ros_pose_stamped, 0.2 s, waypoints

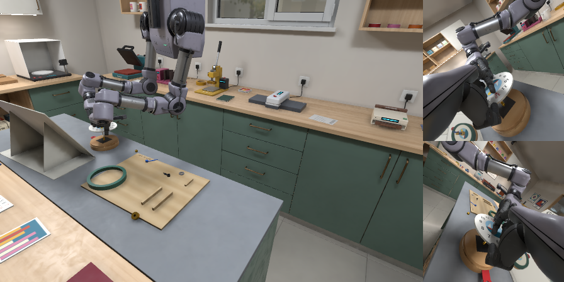R 412 -44 978, -1 37 -93, -1 93 37, 10, tips 16 29 108, 22 64 109, 5 44 74, -11 40 66, -27 38 59. L 413 50 977, 0 -37 -93, 0 93 -37, 10, tips 15 -28 108, 22 -64 109, 5 -44 74, -11 -40 66, -27 -38 59. Base. Camera 547 1173 1453, -49 -74 -46, -84 54 2
right_pose: {position: {x: 0.4120, y: -0.0444, z: 0.9781}, orientation: {x: 0.003, y: -0.982, z: -0.189, w: 0.003}}
right_gripper: {position: 0.0098}
right_thumb: {thumb_x: 0.0158, thumb_y: 0.0289, thumb_z: 0.1079}
right_index: {index_x: 0.0224, index_y: 0.0638, index_z: 0.1094}
right_middle: {middle_x: 0.0050, middle_y: 0.0437, middle_z: 0.0739}
right_ring: {ring_x: -0.0113, ring_y: 0.0402, ring_z: 0.0660}
right_little: {little_x: -0.0270, little_y: 0.0375, little_z: 0.0591}
left_pose: {position: {x: 0.4131, y: 0.0495, z: 0.9772}, orientation: {x: 0.001, y: -0.982, z: 0.187, w: 0.001}}
left_gripper: {position: 0.0104}
left_thumb: {thumb_x: 0.0148, thumb_y: -0.0283, thumb_z: 0.1083}
left_index: {index_x: 0.0224, index_y: -0.0637, index_z: 0.1094}
left_middle: {middle_x: 0.0050, middle_y: -0.0438, middle_z: 0.0738}
left_ring: {ring_x: -0.0113, ring_y: -0.0401, ring_z: 0.0665}
left_little: {little_x: -0.0270, little_y: -0.0375, little_z: 0.0591}
base: {forward: 0.0000, left: 0.0000, turn_left: 0.000}

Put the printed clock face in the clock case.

right_pose: {position: {x: 0.4209, y: -0.0358, z: 0.9477}, orientation: {x: -0.002, y: -0.982, z: -0.191, w: 0.003}}
right_gripper: {position: 0.0000}
right_thumb: {thumb_x: 0.0158, thumb_y: 0.0369, thumb_z: 0.1059}
right_index: {index_x: 0.0223, index_y: 0.0632, index_z: 0.1093}
right_middle: {middle_x: 0.0050, middle_y: 0.0437, middle_z: 0.0747}
right_ring: {ring_x: -0.0111, ring_y: 0.0397, ring_z: 0.0663}
right_little: {little_x: -0.0268, little_y: 0.0376, little_z: 0.0600}
left_pose: {position: {x: 0.4214, y: 0.0524, z: 0.9471}, orientation: {x: 0.005, y: -0.982, z: 0.187, w: 0.000}}
left_gripper: {position: 0.0000}
left_thumb: {thumb_x: 0.0171, thumb_y: -0.0355, thumb_z: 0.1069}
left_index: {index_x: 0.0220, index_y: -0.0621, index_z: 0.1085}
left_middle: {middle_x: 0.0050, middle_y: -0.0438, middle_z: 0.0737}
left_ring: {ring_x: -0.0113, ring_y: -0.0393, ring_z: 0.0660}
left_little: {little_x: -0.0270, little_y: -0.0375, little_z: 0.0590}
base: {forward: -0.0002, left: -0.0001, turn_left: 0.000}
